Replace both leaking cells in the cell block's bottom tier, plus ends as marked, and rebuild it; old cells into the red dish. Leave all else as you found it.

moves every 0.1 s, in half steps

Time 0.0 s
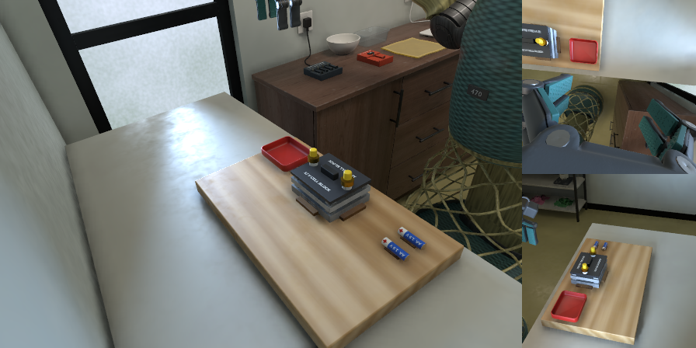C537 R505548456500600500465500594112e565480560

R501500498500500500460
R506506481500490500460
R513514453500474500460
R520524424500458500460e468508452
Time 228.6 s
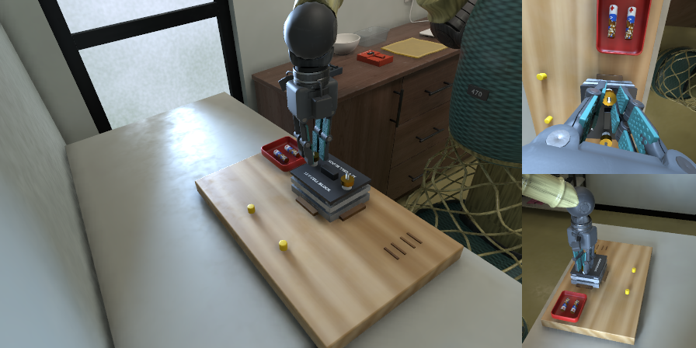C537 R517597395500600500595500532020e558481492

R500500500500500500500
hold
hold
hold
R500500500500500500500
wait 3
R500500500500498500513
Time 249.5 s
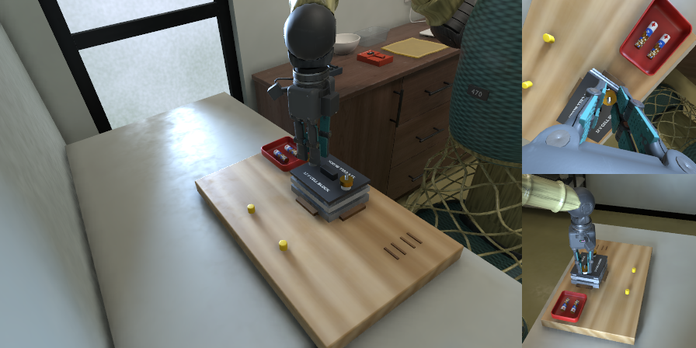C537 R517597395500600500572500570020e547490501

R500500500500608500500e553456461
R500500500500574500500
R500500500502530501500
hold
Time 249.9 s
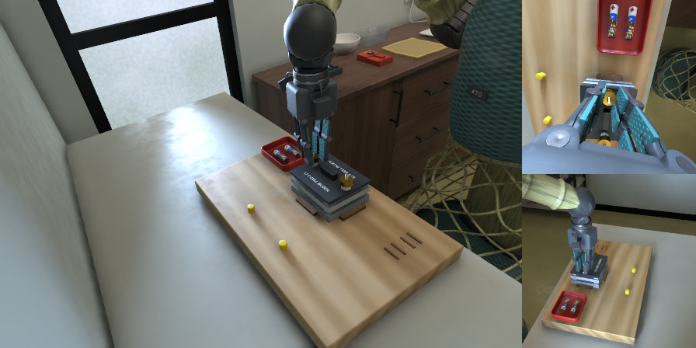C537 R517597395501600500595499533020e554484495

hold
R500498500500484500513
R500498500500464500500e480514518
R500498500499430502500e463528528
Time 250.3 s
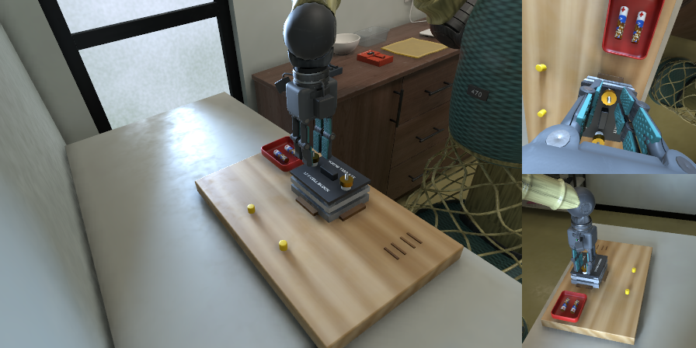C537 R517597395500600500587500550033e553485496

R500498500500400500500e451542536
R500500500500388500500e448550537
R500500500500386500500e450552533
R502500501500386500500e454552529
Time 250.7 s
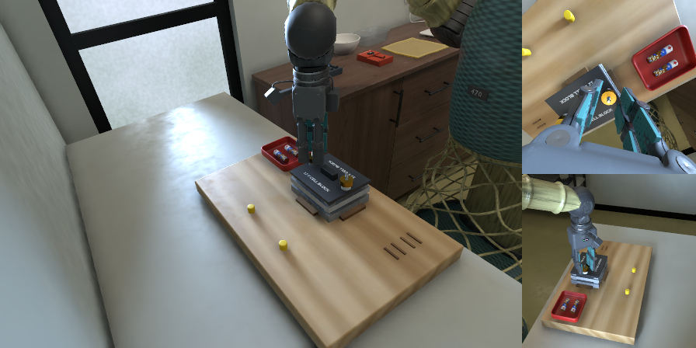C537 R517597395500600500521500598033e542495504

R500500500500388500500e460550525
R501502498500386500500e463550522
R501500498500388500500e465548518
R500500500502390501500e467548517
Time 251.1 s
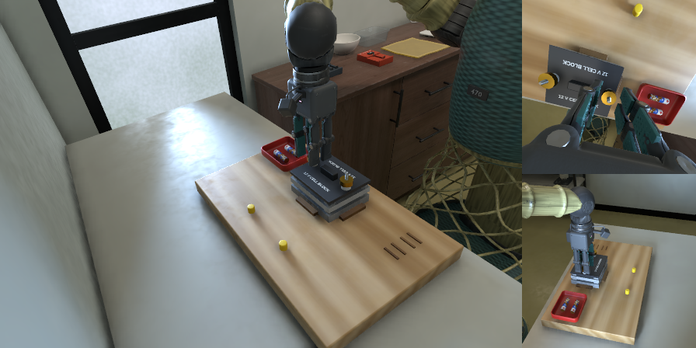C537 R517597395500600500440500580033e534506509

R500500500500390500500
R502502501500392500500e475542514
R502500501500392500500e476542512
R500500500500392500500e477544510
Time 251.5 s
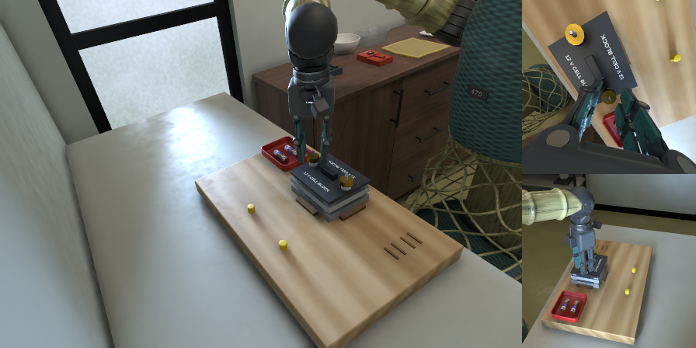C537 R517597395500600500401500511033e528515512

R501500498500392500500
R501500498500392500500e481538505
R502500501502392501500e481540505
R500502500500392500500
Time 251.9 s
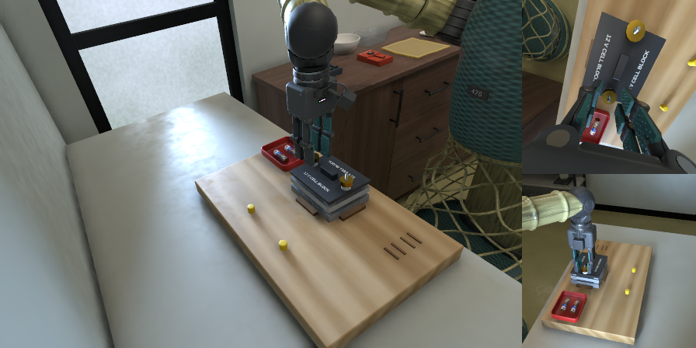C537 R517597395500600500423500436033e524524514

R501500498500392500500e485536505
R501498498500396500500
R500500500500398500500e488532504
R500500500500398500500e488532504
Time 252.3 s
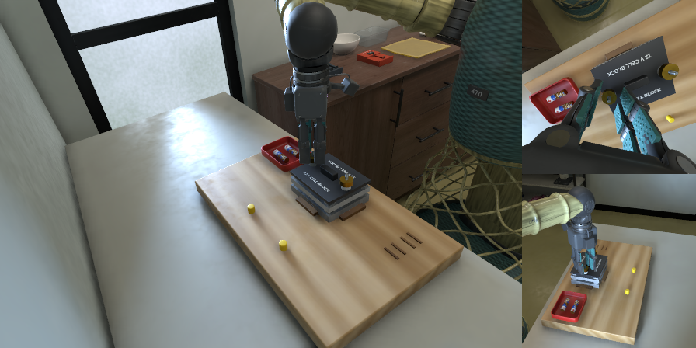C537 R517597395500600500491500400033e521531515

R502500501500396500500e488532502
R502502501500396500500
R500502500500396500500e491528501
R501500498500398500500e491530496
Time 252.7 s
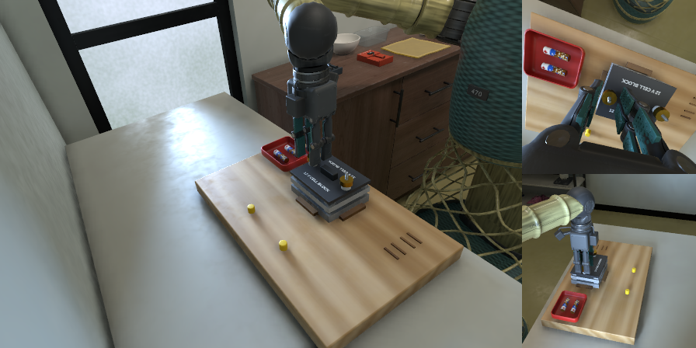C537 R517597395501600500564500423033e519537515

R500502500500398500500
R501502498499426502500e495518502
R502500501499468502500
hold
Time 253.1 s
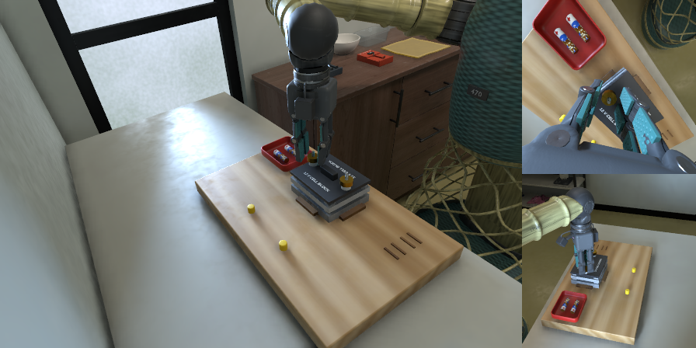C537 R517598395500600500590500457033e518541515

hold
R501500498502502501467
hold
R501500498500500500500
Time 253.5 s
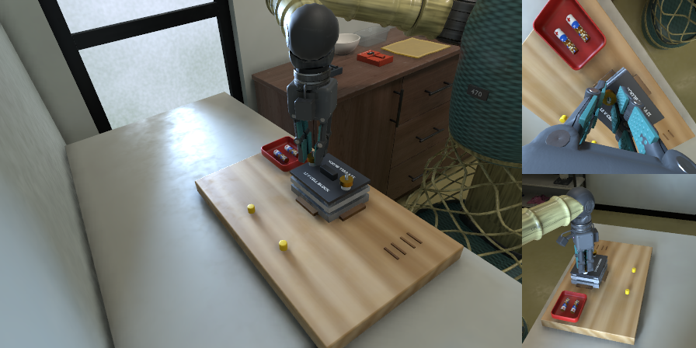C537 R517598395500600500590500456020e518541515

hold
hold
R500498500500530500500
R500498500500572500500e504484500
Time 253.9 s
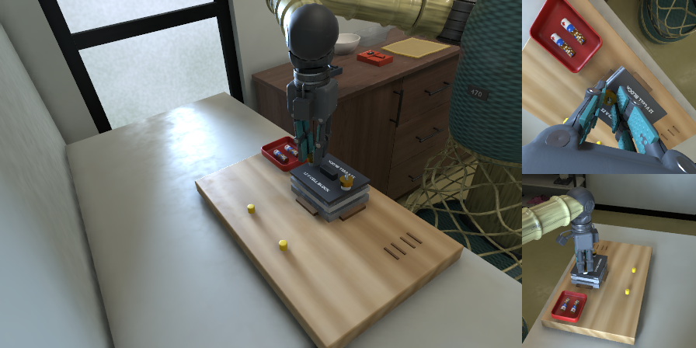C537 R517598395500600500582500442020e518540515

R500498500500596500500
R500498500498602499500e508474501
R500498500498604499500e507478503
R500498500500604500500
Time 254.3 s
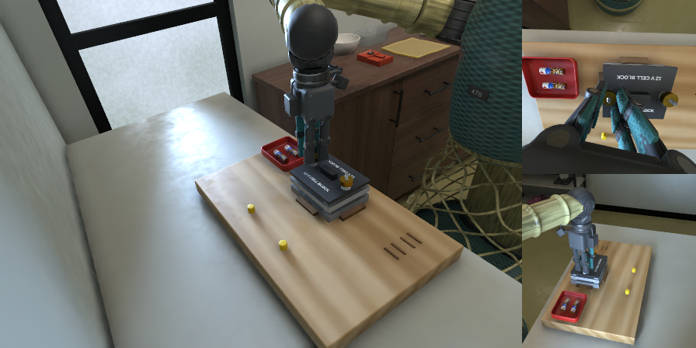C537 R517598395500600500519500402020e519535515

R500498500500604500500e510472497
R500498500500602500500
R500498500500604500500e511472500
R500498500500606500500
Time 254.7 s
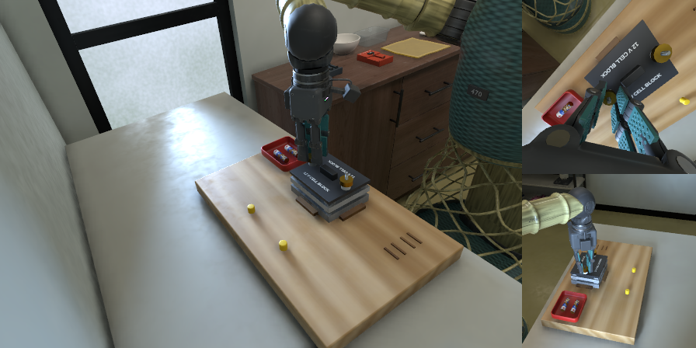C537 R517598395501600500444501417020e522528514

R500498500500606500500e514466497
R500498500499606502500e514466497
R500498500499608502500
R500498500500610500500e518462492
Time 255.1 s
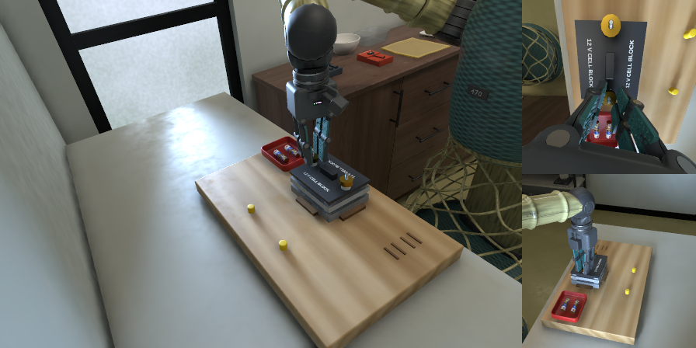C537 R517598395500600500401500483020e525521513

R500498500500608500500
R500498500500606500500e522462489
R502498501500608500500e522462489
R502498501500608500500
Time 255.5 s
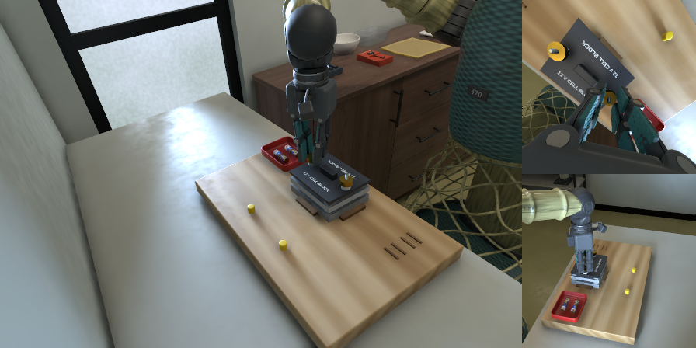C537 R517598395500600500420500560020e529513511

R502498501500600500500e526458485
R500498500502582501500
R500498500500568500500e518474488
R500498500500562500500
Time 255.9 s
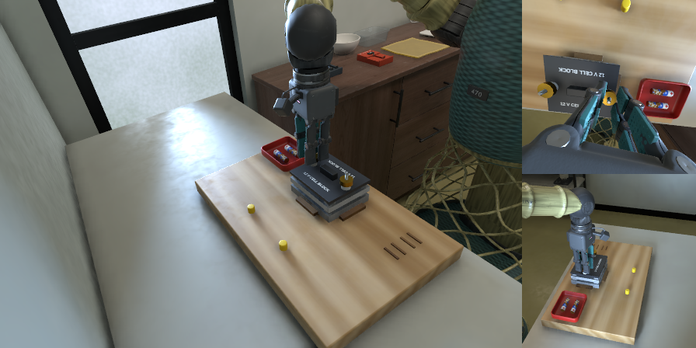C537 R517598395500600500468500595020e534505509

R500498500500560500500e518474488
R500498500500560500500
R500498500500562500500e521474487
R500498500500562500500
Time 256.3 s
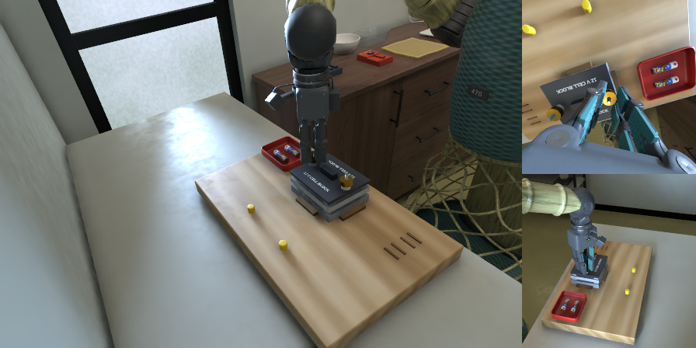C537 R517598395500600500513500599020e539499506

R500498500500562500500e523474486
R500498500500562500500
R498498499502556501500e522476483
R500500500500492500500
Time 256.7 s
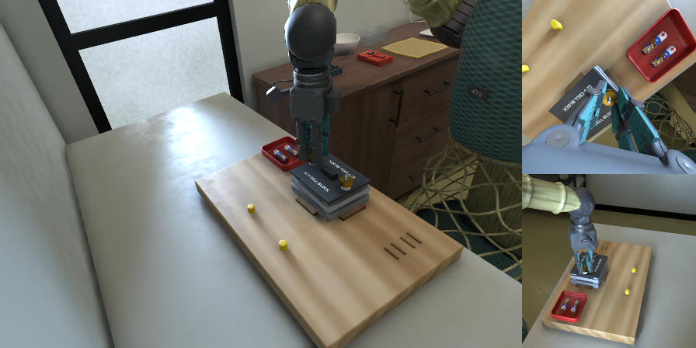C537 R517598395501600500548499588020e543494503

hold
hold
hold
hold
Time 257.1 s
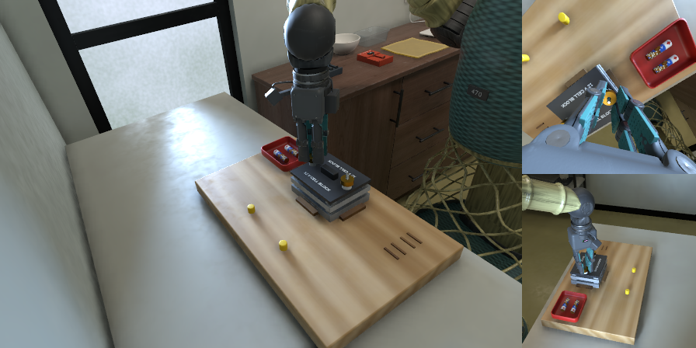C537 R517598395501600500537500593020e542495504

hold
R500500500500500500514
hold
hold
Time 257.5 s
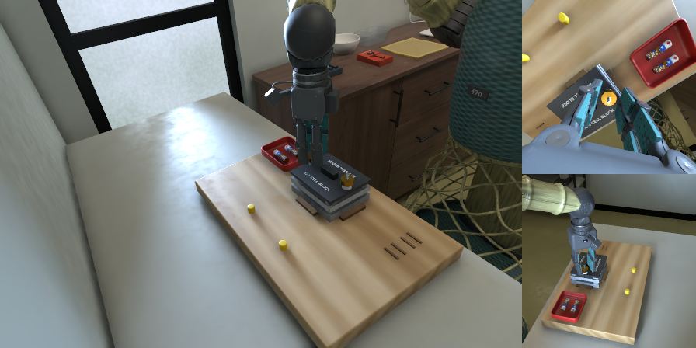C537 R517598395501600500537500593034e542495504

hold
hold
hold
R503478499
R501458498500496500500
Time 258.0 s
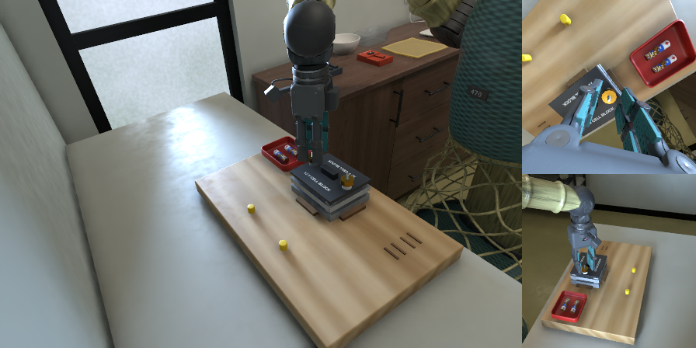C537 R517595395501600500537500593034e542495504

R492452494500478500500e499502508
R479460487500456500500e483520504
R465478479500432500500e469538496
R459492473500412500500e461554488
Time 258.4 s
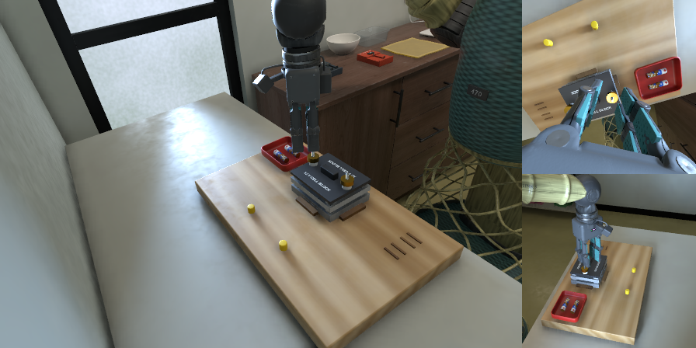C537 R512588392501600500498500600034e540498505

R458500470502402501500e461560484
R456502469501400503500e465560479
R456500469499400502500e468556478
R456500469500398500500e473554476
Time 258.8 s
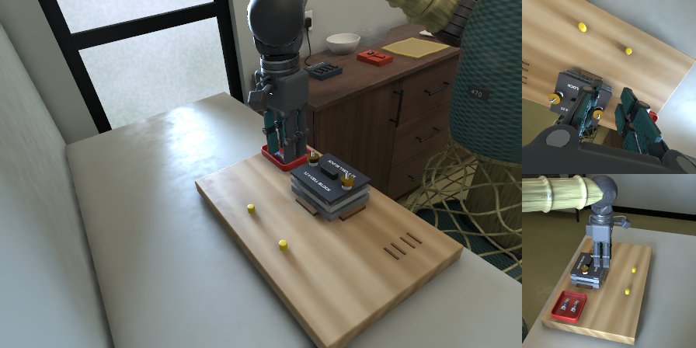C537 R502587385501600500430500572034e532511501

R456500471500400500500e476550473
R459502473499404502500e481548473
R461502473499406502500e485542472
R463506474499406502500e486542471
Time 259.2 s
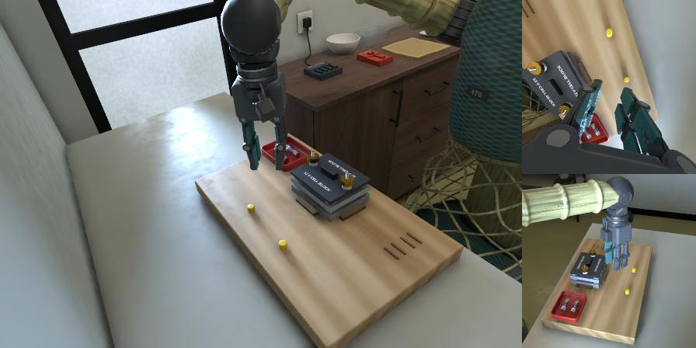C537 R493588379500600500400500507034e527521495

R467510476499402502500e486542475
R470518479499404502500e488542478
R473538482500430500500e488542476
R475562481500462500500e488546476
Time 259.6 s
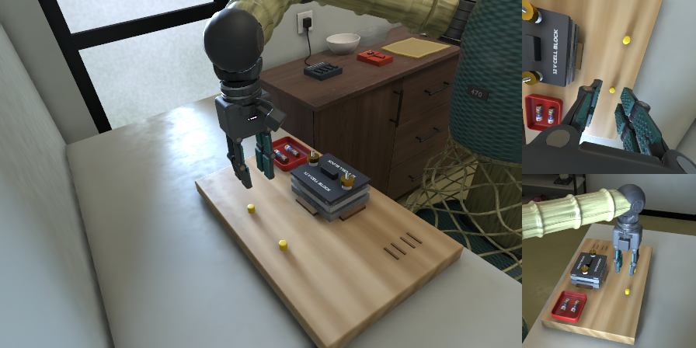C537 R486594375501600500413501451034e525531489

R482568486499484502500e491536485
R492554494e492526494
R500530500
hold
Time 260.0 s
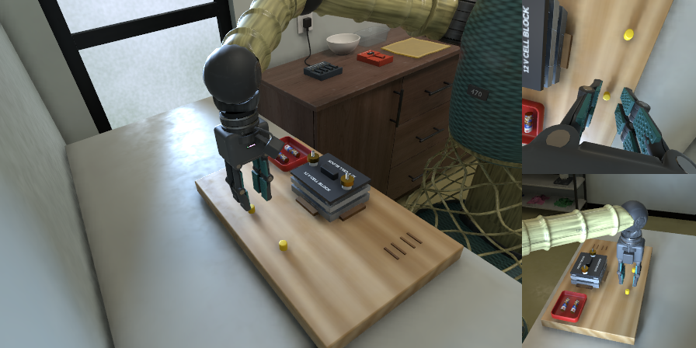C537 R485604374500600500415500447034e523537487

hold
R502498501
R502500501500500500492
R500520500
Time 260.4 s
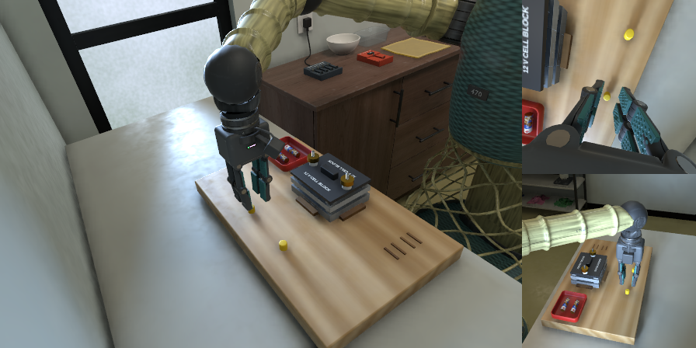C537 R485605374500600500415500447026e523537488

R500542500500502500500
R500548500
R501540503e492522499
R502522501
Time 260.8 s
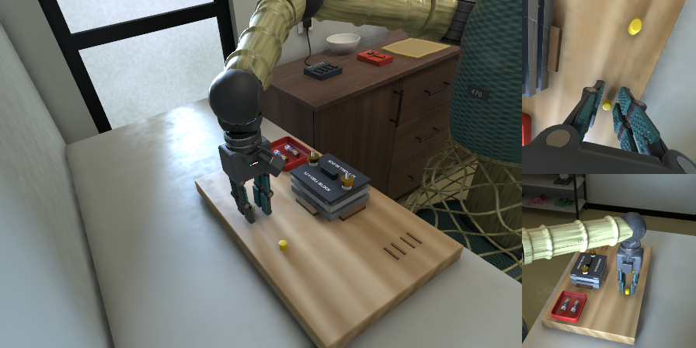C537 R485614374500600500415500448026e522541488

R500506500500500500500
R500500500
R500500500500500500474
R500500500
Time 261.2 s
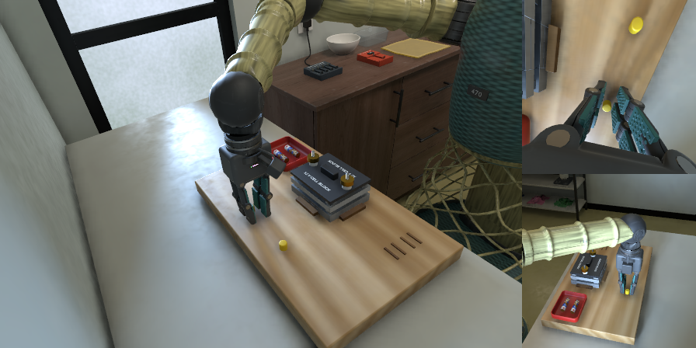C537 R485614374500600500415500448014e522541488

hold
hold
hold
hold
R500468500
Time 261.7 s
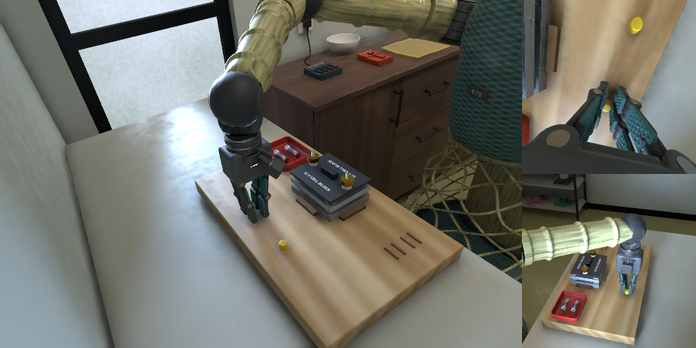C537 R485614374500600500415500448014e522541488

R502434501e507472499
R506408500e512462503
R512402503e514454502
R535412514e513448521
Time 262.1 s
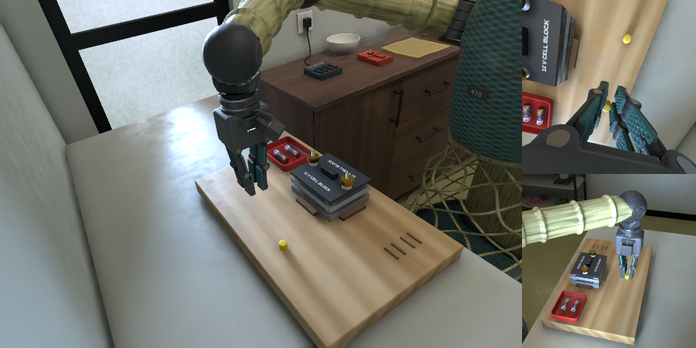C537 R486594374500600500415500448014e524533488

R563432526e508452538
R583462534e505460552
R593486536e501468555
R597500538e500476552
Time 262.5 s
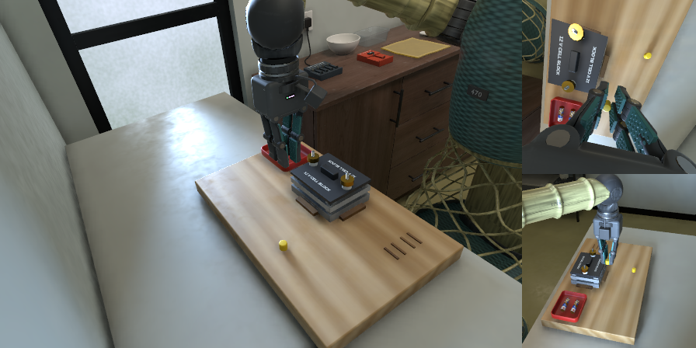C537 R505587381499600500415499448014e525524499

R594500539e503478546
R576502531e503484534
R555500523e503486523
R530502510e500496511
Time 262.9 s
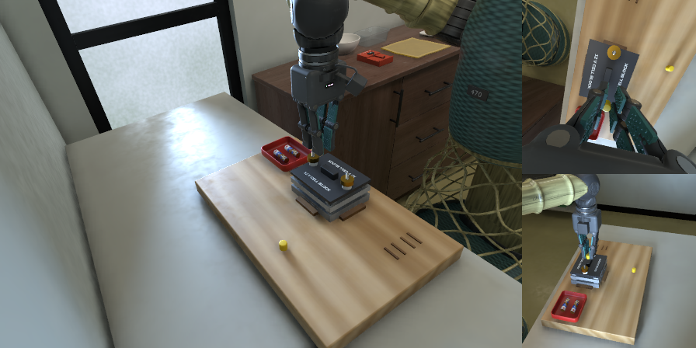C537 R520587387499600500415499448014e526519507

hold
R500502500
hold
R501502503
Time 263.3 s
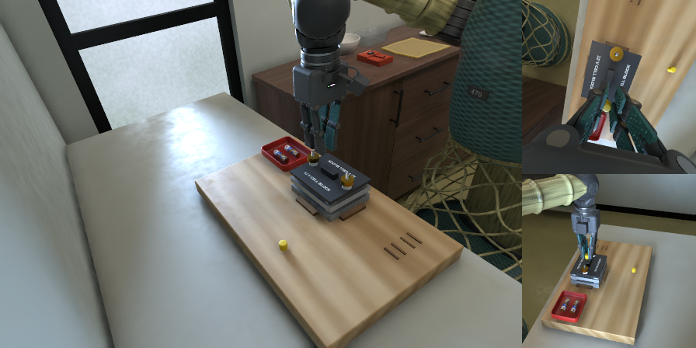C537 R520587388500600500415500448014e526520507

R498512516
R492524529
R493524523
R499518508
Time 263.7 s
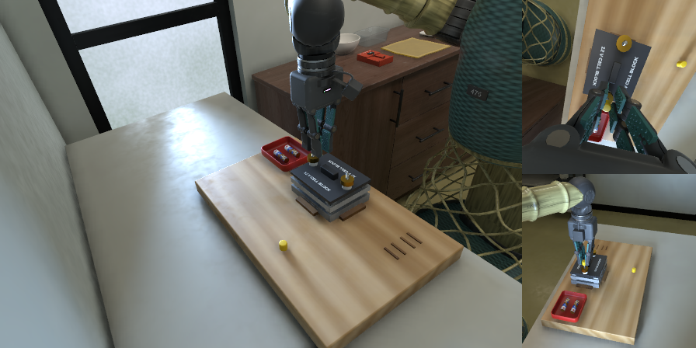C537 R519592392500600500415500448014e525521511

R501514498
R501510498
R500506500
hold
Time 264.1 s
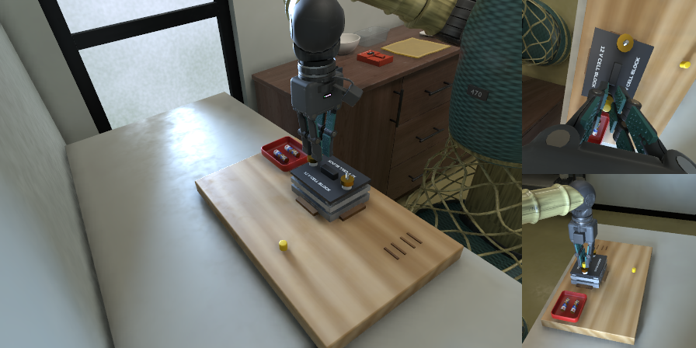C537 R519594392500600500415500448014e525521511

hold
hold
R500508500
R500518500e494514500
R500522500
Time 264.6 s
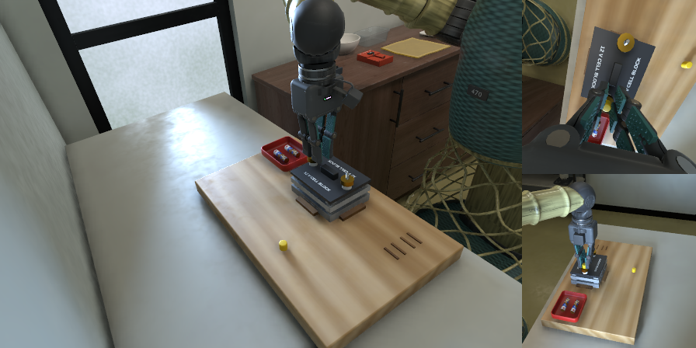C537 R519595392500600500415500448014e524522511

R500524500
R500526500
hold
hold
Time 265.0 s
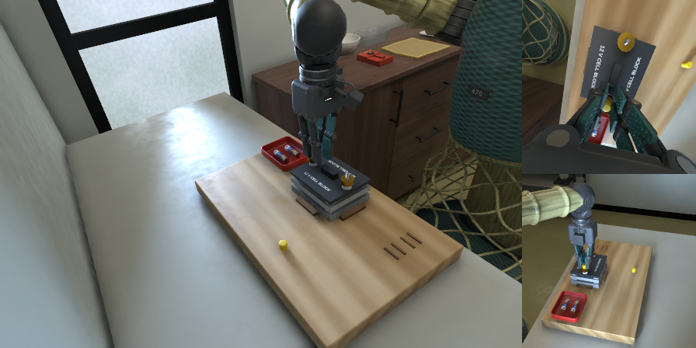C537 R519595392499600500415499448014e524522511

hold
R500512500
R500502500499500497512
R500500500
hold
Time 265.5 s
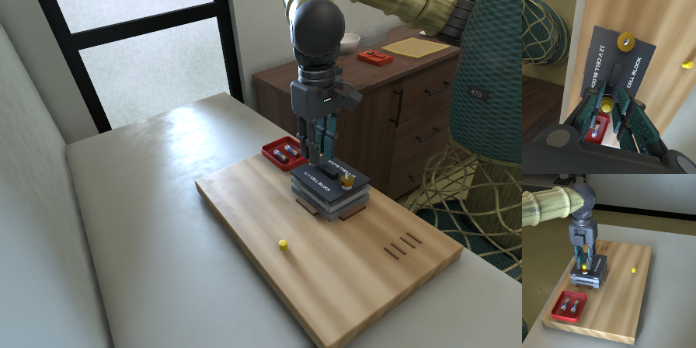C537 R519596392500600500415500448026e525522511

hold
hold
hold
R501484498
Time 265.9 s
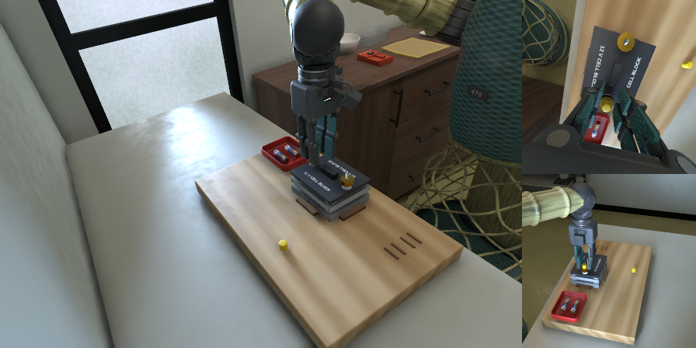C537 R519595392500600500415500448026e525522511

R500468496500500500509e504492495
R491458475e506492474
R480464449e509494447
R468478420e509504419
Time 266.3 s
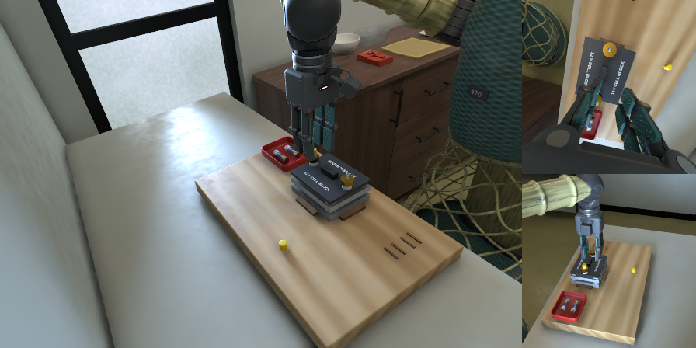C537 R516587384500600500415500448035e526520506

R462494404e510516402
R459502399e513522395
R459502399e518526393
R459508399e523532391
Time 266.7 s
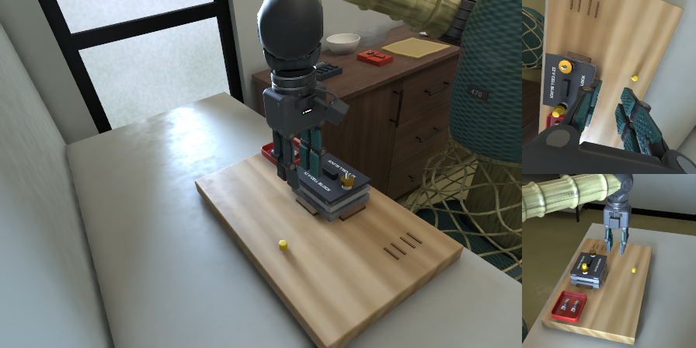C537 R506587363501600500415501448035e529525484

R462520404e524538393
R470550425e517544416
R479574450e506548444
R488576476e497540475
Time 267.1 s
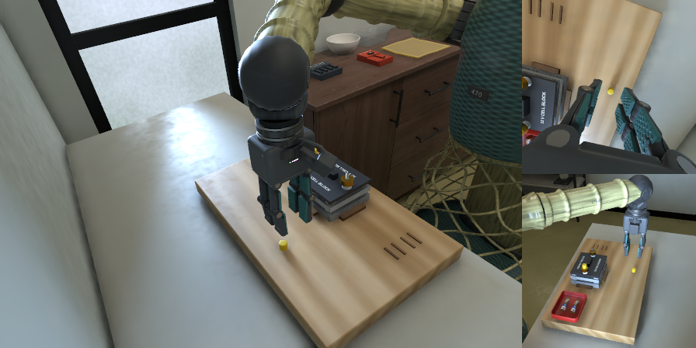C537 R500598348501600501415501448035e532535465

R494560493e492528494
R500530500e493514501
R502510501
hold
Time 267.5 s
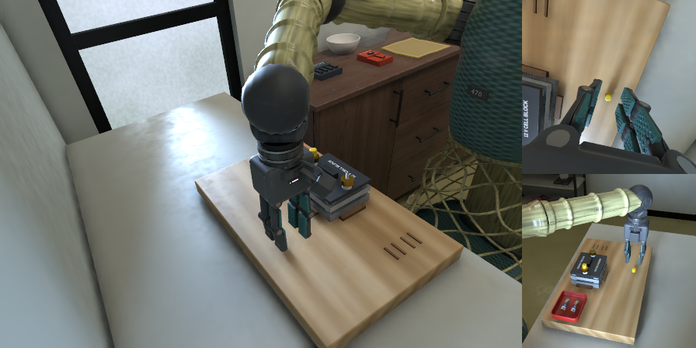C537 R500604348500600500415500448035e531538464

hold
R498524499500500500491
R496548498
R496550498
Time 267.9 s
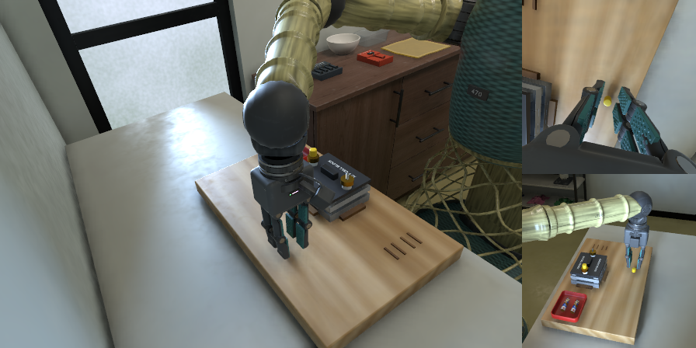C537 R500611348500600500415500448026e531541464

R498534499
R502516501
R502506501
hold
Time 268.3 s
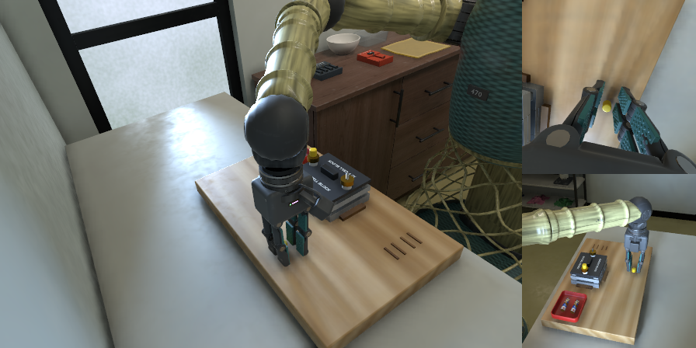C537 R500614348500600500415500448026e530542464

R500500500500500500474
Re497508501
hold
hold
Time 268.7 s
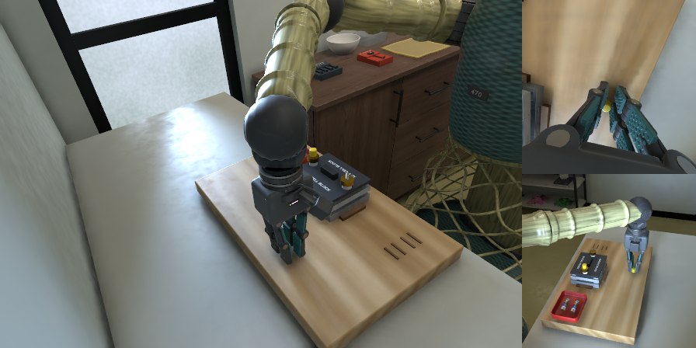C537 R500614348500600500415500448014e530543464

hold
hold
R500468500
R502434501
R506406502e513458501
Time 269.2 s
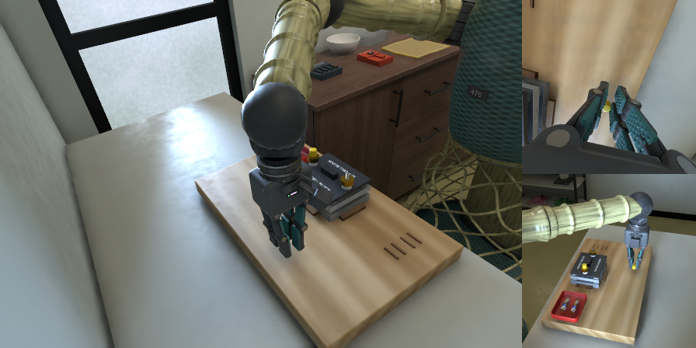C537 R500608348500600500415500448014e531540464

R511400505e513456505
R532414517e507450525
R560434533e499446545
R581462546e493452560
